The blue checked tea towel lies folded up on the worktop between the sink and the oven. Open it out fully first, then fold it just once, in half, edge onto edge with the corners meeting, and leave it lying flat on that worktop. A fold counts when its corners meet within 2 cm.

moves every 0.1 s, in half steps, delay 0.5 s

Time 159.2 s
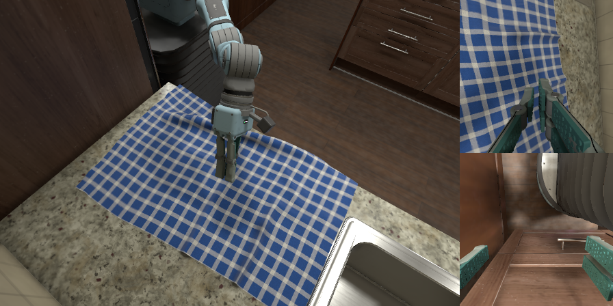C558 R359723505500600500582500443120e386677557 L494628318484579440449442437006e497613405

L389522488490498515500
L392522488493498510500
L394522487495498507500
L396524488498498506500
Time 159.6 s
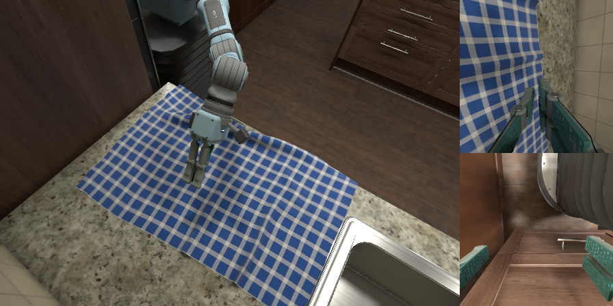C558 R359722505500600500582500443120e386677557 L474631315467566433462425445006e494624406

L400530489498498506500
L425542492494498505500
L453550494494500505500
L480536498495500504500
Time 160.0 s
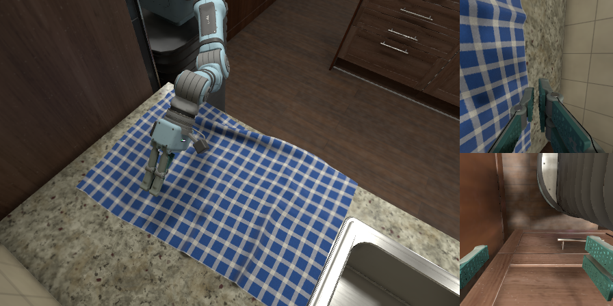C558 R359722505500600500582500443120e387677557 L451635312462559429469420449006e481628406

hold
L503502500
hold
L500500500
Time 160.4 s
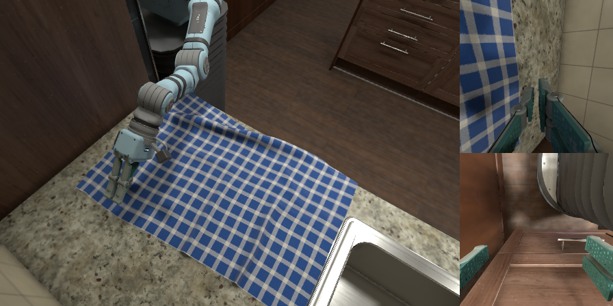C558 R359723505500600500582500443120e386677557 L431644310461556427473417451006e470630407

L500504500
L498516499500494500500
L497528498500486500500
L497528498
